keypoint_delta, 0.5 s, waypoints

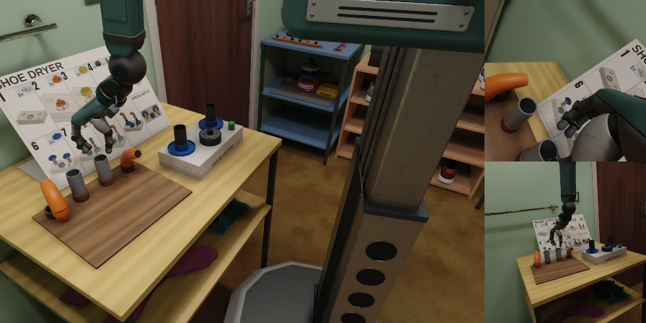R -348 458 677, 0 100 0, -99 0 15, 40, tips 15 19 124, 24 74 125, 7 74 126. Base. Camera 577, 1 59 81, 100 -2 0

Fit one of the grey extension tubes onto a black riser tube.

R499537500491500501510500498t500505500i500495500m500494500
